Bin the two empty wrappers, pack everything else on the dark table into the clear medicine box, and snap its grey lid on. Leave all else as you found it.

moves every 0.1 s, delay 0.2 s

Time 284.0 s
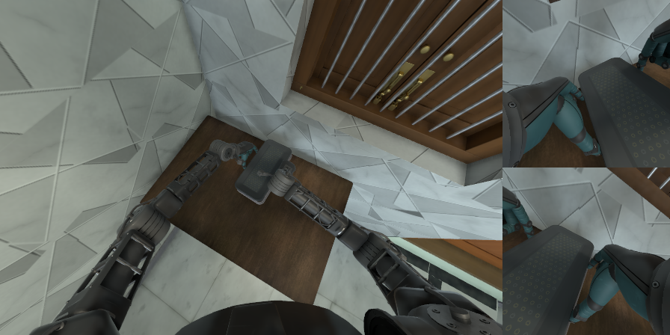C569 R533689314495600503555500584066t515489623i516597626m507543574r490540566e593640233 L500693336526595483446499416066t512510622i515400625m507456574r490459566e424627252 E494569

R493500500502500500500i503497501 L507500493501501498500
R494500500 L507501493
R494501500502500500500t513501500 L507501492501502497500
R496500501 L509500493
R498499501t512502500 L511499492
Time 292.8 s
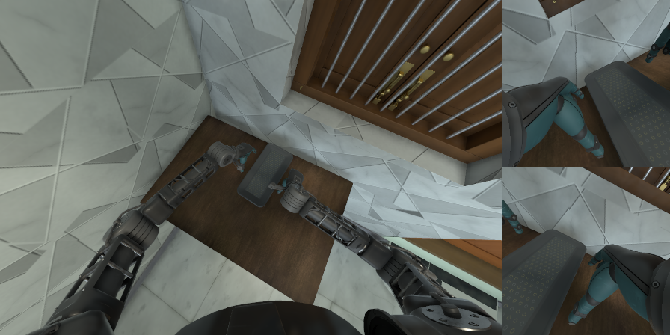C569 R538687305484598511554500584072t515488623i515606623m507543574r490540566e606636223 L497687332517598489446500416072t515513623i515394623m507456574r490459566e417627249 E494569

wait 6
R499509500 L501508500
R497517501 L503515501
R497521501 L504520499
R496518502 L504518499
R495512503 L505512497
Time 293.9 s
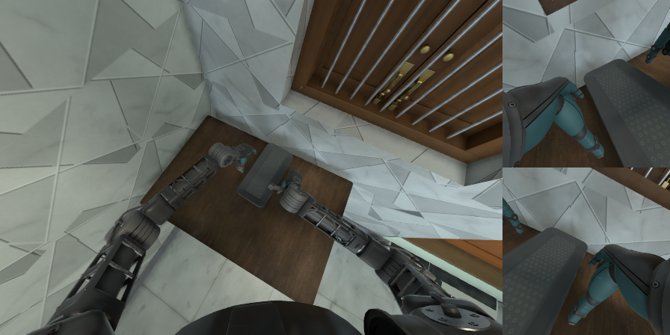C569 R537692305484598511554500584072t515488623i515606623m507543574r490540566e604638222 L498691332517598489446500416072t515513623i515394623m507456574r490459566e419628249 E494569

R493505504 L507504496
R492500505 L507500495
R492500505 L507500496
R493500505 L507500496
R494500504t502500500 L507500495
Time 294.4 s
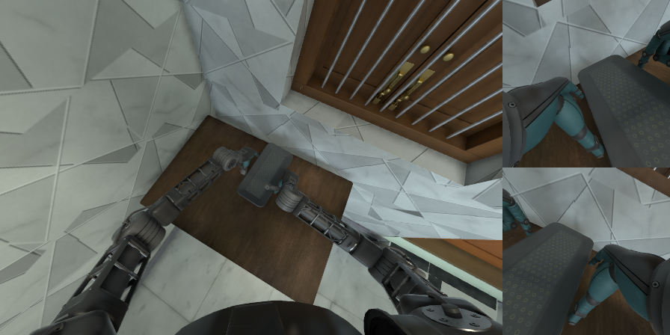C569 R535695307484598511554500584072t514488623i515606623m507543574r490540566e600639224 L501694330517598489446500416072t514513623i515394623m507456574r490459566e421629248 E494569

R494500503 L506500496t503499501
Rt506501501i503500501 Lt505499501i503500501
R496500502500500501500t508501501i505500501 Lt506499501
Rt509501501 Lt508499501i505501501
Rt510501501i506499501
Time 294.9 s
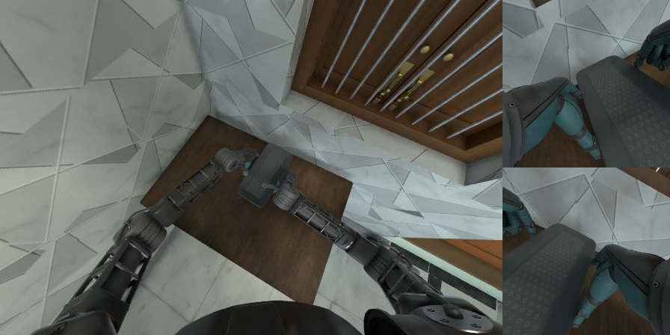C569 R533695308484598511555500584072t509487622i512606623m507543574r490540566e599640224 L502694330516598489446500416072t511513622i512394623m507456574r490459566e422630248 E494569

Rt511501501i506499501 Lt509499501i506501501
Rt512501501i507499501 Lt510499501
Rt513502501 Li506501501
Rt513502501i507499501 Lt510498501i506502501
Rt514502501 L506500496t510498501i506503501
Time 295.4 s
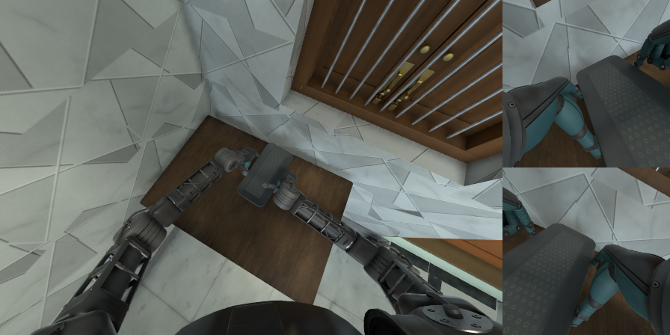C569 R534695308484598511555500584072t512487622i514606623m507543574r490540566e599640224 L501694330516598489446500416072t512513623i514394623m507456574r490459566e421629248 E494569

R495498502 L506499496t511498501i506504502
R495495502t514502501i506499501 L507496496i506505502
R494491502t514502501 L506492495500501499500t512498501i506507503
R493488501t514502501i506498501 L505489494i506508503
R491488499501499501500t513502501i505497501 L502490491t512498501i506508503
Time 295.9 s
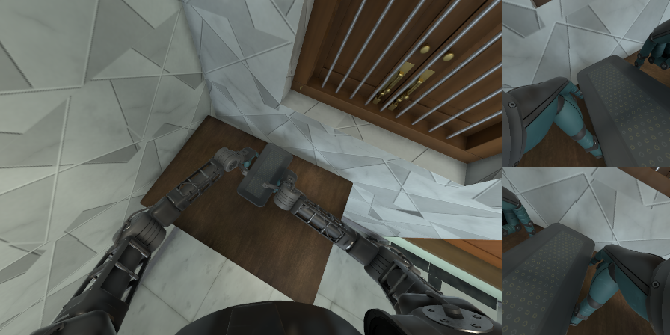C569 R534694308485598510555500584072t513487623i515606624m507543574r490540566e599640224 L501693330516598489446500416072t513513623i514396624m507456574r490459566e421629248 E494569

R486491493501498501500i505497501e498501501 L498493484499499499500t512497501i506508502
R480495486501498501500t512503501i505496501e495502499 L492497476i506508502
R476497481501497501500i505495502 L487499470499498499500
R473497479501497502500i505494502 L485499468500498499500t512495502i506508503
R473497479501497502500t513505502i505493503 L485499467499498499500t512494502i506509503e473502476
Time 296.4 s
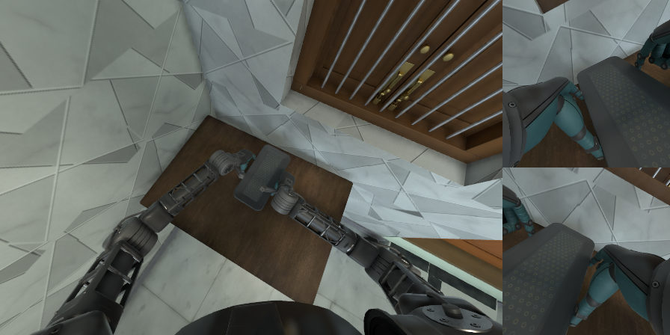C569 R529692302485598510552500585072t513486622i516603624m507543574r490540566e599640223 L495691323516598490448500414072t514515622i515399624m507456574r490459566e413630242 E494569

R473497478501497501500t512505502i504493502 L485499467499498499500t512493502i506510503e473500477
R472497478501497501500t512506502i504492502 L484499468499498499500
R472497478500497501500i504492502 L484499467499498498500t512492503
R473497478500497501500t513507502i505492502 L485499467499498498500
R473497478501496501500t512508503 L485499468499498499500t512491503
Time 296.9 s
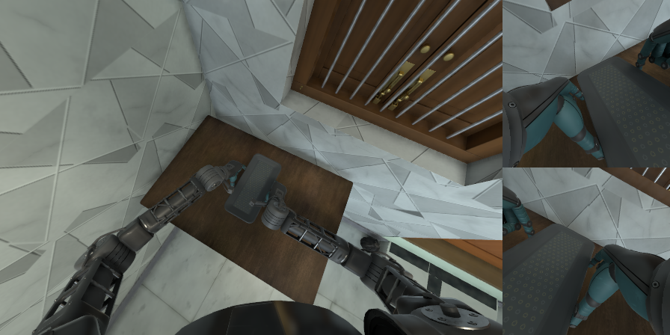C569 R518692290484598509548500588072t513485622i515601625m507543574r490540566e595643219 L483691309516598491453500412072t515515622i516400625m507456574r490459566e399630230 E494569

R473497479501496502500i504491503 L486499468499498499500t512490503
R474497480t512509503 L487499470499498499500
R478497484500498502500e489503498 L491499475499498498500t512490503
R483497490501498501500i505491502 L496498481t512490503
R489497497 L502498489t513489503
